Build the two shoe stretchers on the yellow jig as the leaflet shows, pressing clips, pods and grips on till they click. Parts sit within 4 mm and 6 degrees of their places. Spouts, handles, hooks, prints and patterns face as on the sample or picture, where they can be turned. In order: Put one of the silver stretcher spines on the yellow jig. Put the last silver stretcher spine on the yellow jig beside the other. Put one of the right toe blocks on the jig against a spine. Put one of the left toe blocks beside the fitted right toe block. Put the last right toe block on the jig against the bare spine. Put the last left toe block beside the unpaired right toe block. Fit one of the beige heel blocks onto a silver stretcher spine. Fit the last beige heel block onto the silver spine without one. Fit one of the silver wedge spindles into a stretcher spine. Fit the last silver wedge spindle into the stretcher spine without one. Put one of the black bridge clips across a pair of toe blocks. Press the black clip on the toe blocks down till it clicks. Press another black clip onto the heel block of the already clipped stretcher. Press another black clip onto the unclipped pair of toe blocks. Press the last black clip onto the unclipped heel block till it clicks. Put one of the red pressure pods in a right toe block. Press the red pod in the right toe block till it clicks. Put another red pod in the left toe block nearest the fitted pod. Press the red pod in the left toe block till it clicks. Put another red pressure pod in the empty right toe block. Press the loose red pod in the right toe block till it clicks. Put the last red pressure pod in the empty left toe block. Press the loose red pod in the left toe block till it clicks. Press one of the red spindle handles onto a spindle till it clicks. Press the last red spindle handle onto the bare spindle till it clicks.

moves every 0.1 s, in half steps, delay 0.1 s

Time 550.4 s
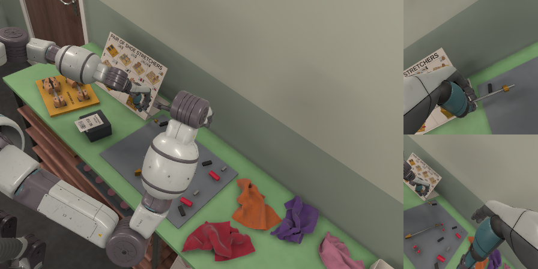C548 R518711439499600500546500589119t521486652i530630654m506630655e474747360 L462789548505600497438501421002t521453653i532432655m509429652e330723555

L452480529496502493500
L427488546497504490500
L412494555496504489500
L400498559493504488500
L397500561492504486500
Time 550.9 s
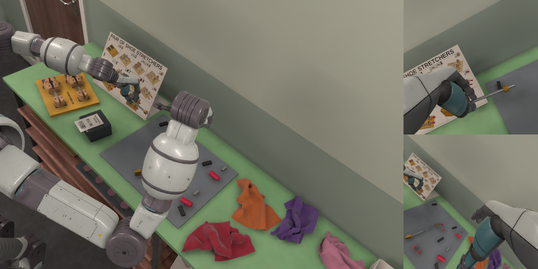C548 R518711439499600500546500589119t521486652i530630654m506630655e474747360 L447786557512599494436504423002t521453653i532432655m509429652e313723563

L395500562492506486500
L395504562492506486500t504483494i498514494
L395502562492506486500
L395504562492504486500
L394504565492504486500
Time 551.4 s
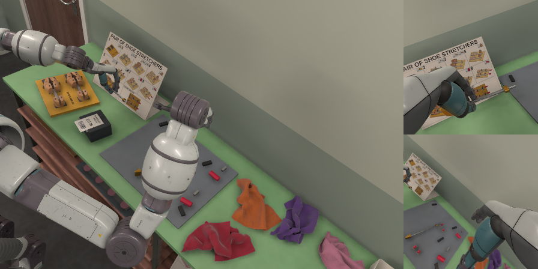C548 R518711439499600500546500589119t521486652i530630654m506630655e474747360 L421786572524596487433507426002t521454653i533433654m509429652e278726568

L393506563493506488500
L395508562493506488500
L397508561490506487500e390490479
L396508564490504487500e398486477
L396506564492504486500e406486474
